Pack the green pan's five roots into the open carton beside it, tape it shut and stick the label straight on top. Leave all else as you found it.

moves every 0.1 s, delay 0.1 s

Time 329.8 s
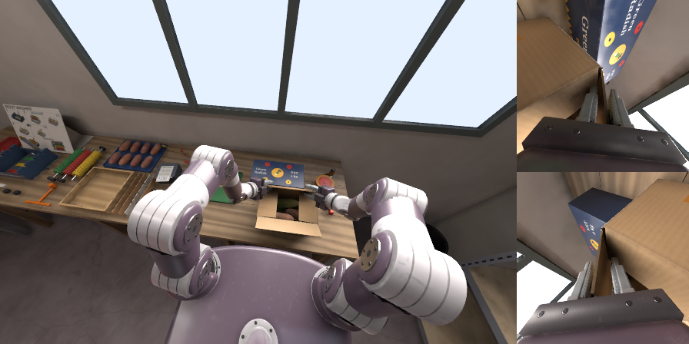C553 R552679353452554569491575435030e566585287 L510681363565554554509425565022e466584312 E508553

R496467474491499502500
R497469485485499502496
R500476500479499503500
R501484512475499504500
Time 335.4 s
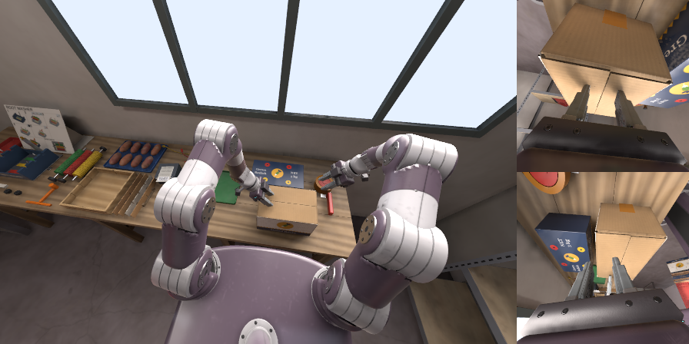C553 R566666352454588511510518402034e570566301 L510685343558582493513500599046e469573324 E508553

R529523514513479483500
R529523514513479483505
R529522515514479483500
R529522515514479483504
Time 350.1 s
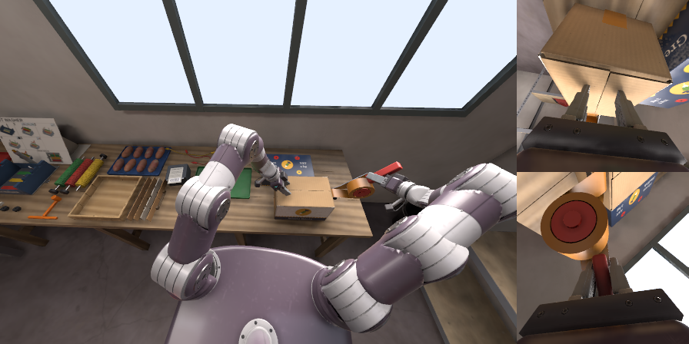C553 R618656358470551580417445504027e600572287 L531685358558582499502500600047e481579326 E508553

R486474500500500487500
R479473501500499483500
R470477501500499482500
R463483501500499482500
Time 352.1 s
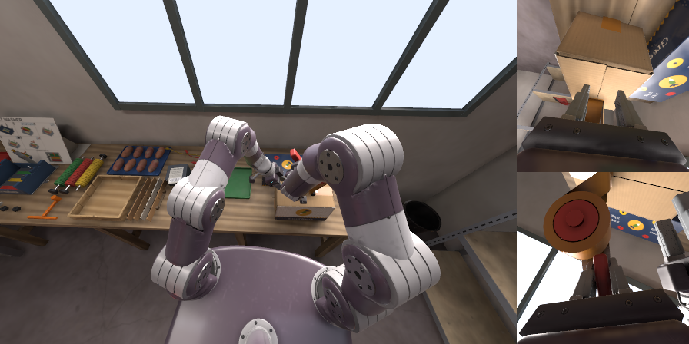C553 R540644360538551578418557503026e528551288 L523674358558582500502499600047e475570323 E508553

R461506503500499498500 L446485511499490500500
R463505504501499499500 L445492515499486500500
R464505504501500499500 L445497516500484501500
R465505503501500499500 L444498517500483501500
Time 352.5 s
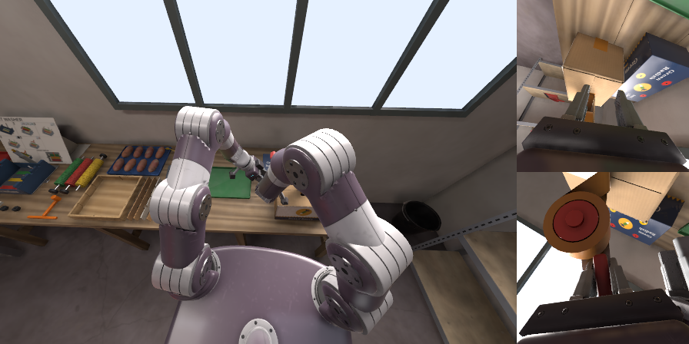C553 R524646361542548577423564502026e517556291 L501667363558581508488500599047e461563321 E508553

R466504503501499500500 L444498517500483500500
R467503503501499501500 L444498518500483500500
R468503503501500501500 L444498518500483501500
R468503503501500501500 L444498518500483501500
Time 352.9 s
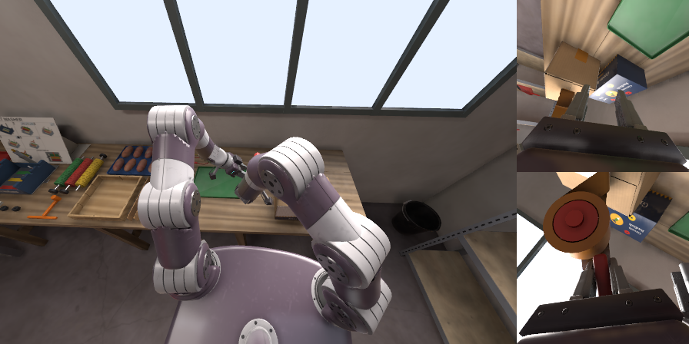C553 R509647361544545577427568502026e507561291 L478667371555581521464500593047e448562321 E508553

R468504503501499500500 L445498518500483501500
R467504503501499499500 L444499517500483501500
R468505502500499497500 L444499517500483501500
R469506502500500495500 L446498517500483500500
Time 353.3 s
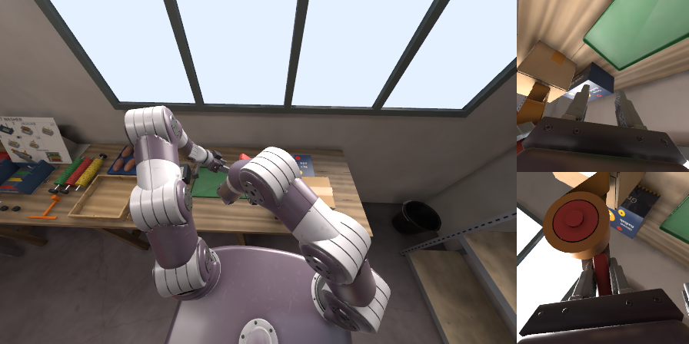C553 R496648362547543577430572502026e499567290 L454666379547581533443500582047e437563320 E508553

R471508502501500492500 L456498513500486500500
R474510502501499491500 L469498509500490501500
R482514501501499490500 L485498504
R489518500501499490500 L496498500
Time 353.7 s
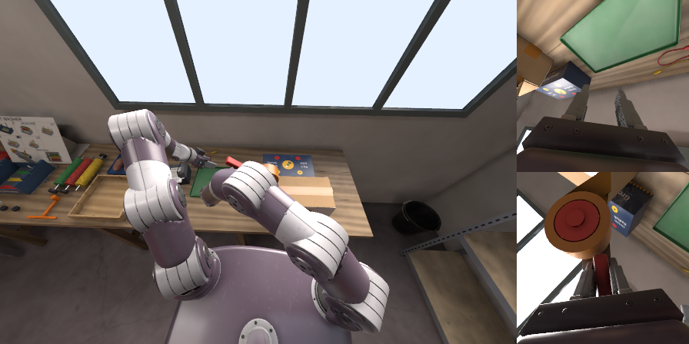C553 R483652362551538577439579502026e490578290 L435666385540581542427500569047e429565319 E508553

R497517499500500491500
R502511499500500492500 L501499498500499500500
R505506499500499494500
R507503498 L501499499
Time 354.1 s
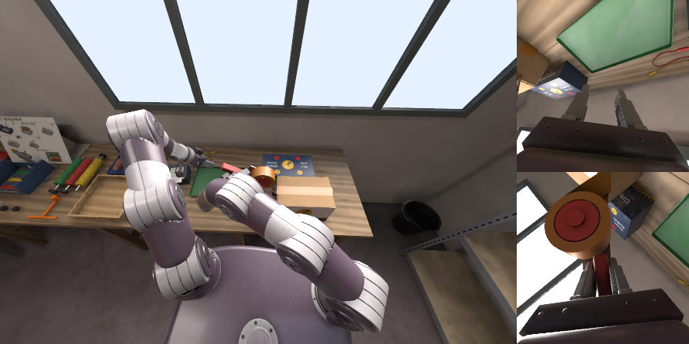C553 R480660363555532577449586501026e485588292 L433666385539582543426500568047e428565319 E508553

R509506498500500496500
R508510499
R506514499
R505516499
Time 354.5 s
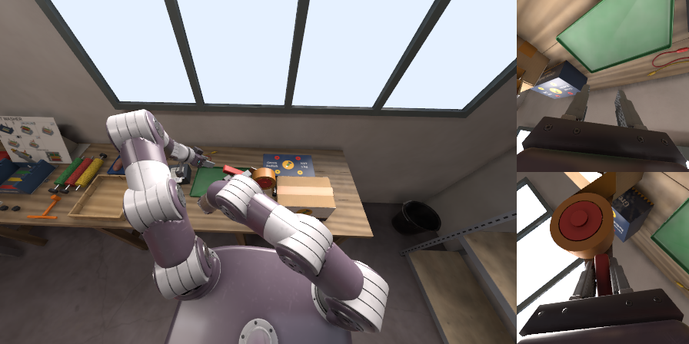C553 R482663363555531577450586501027e485591293 L434666385539582543426500567047e429565319 E508553

R505516499501500497500
R507512499501500500500
R515498498500500507500
R523483498500500514500
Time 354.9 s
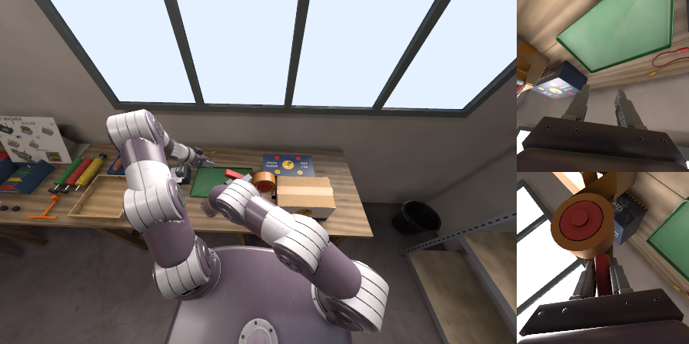C553 R483670363554532578448585502027e484596293 L434666385539582543426500567047e429565319 E508553

R527476498501501516500
R526478497501501516500
R526481497501501515500
R525483498500501514500
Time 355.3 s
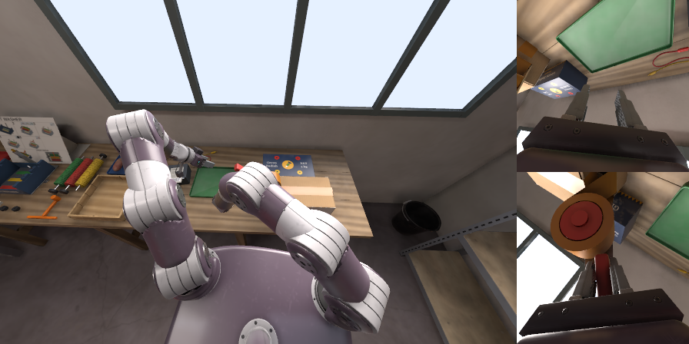C553 R491663362544544578427569502027e493578294 L433666385539582543426500567047e428565319 E508553

R513489498500501508500
R499495498500501502500
R484496499
R474492500500500497500
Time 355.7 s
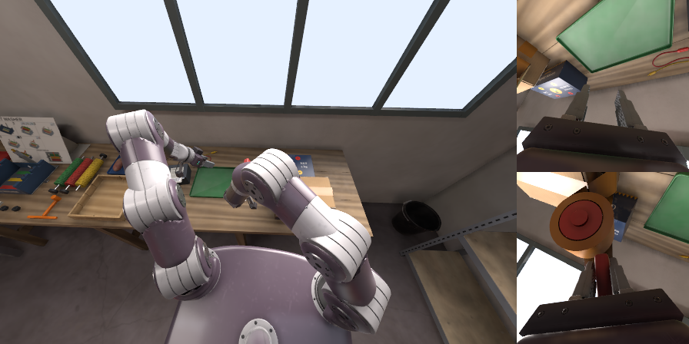C553 R496659362537551578417556502027e500570293 L433666385539582543426500567047e428565320 E508553

R469487500500500496500
R470485500501499496500
R481489499501499497500
R494494499
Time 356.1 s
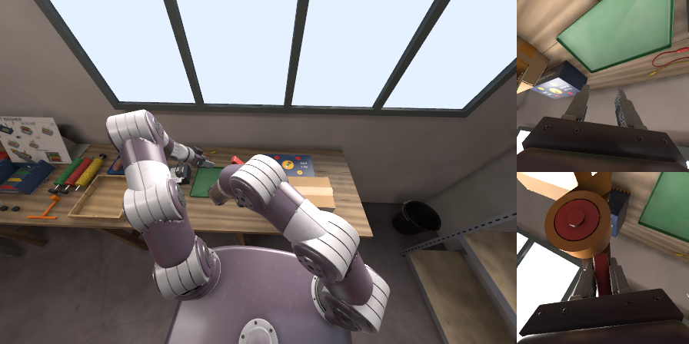C553 R484655362540550577420560503026e495572290 L433666385539582543426500567047e428565319 E508553

hold
hold
hold
R500498498500500498500
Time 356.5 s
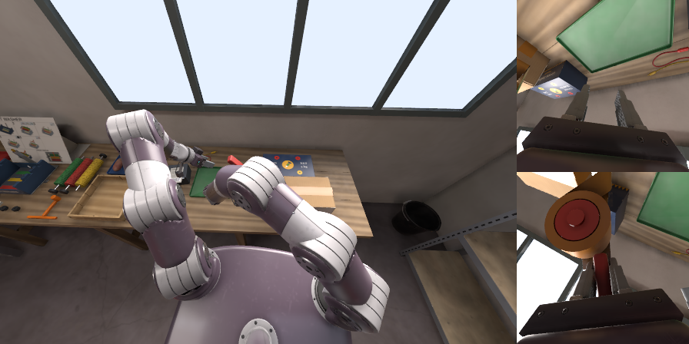C553 R482654363539549578420560502026e494572290 L433666385539582543426500567047e428565319 E508553

L501499498
L502499498
R502498499501501499500
hold
